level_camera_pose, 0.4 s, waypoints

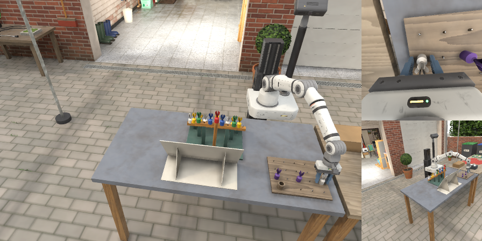R 749 1095 848, -2 99 -12, -99 0 16, 42. Base. Camera 1126, -1 62 78, 100 1 0
R687774462498599488401500516042 B500500500

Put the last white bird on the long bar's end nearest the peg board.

R687774462498599488401500516020
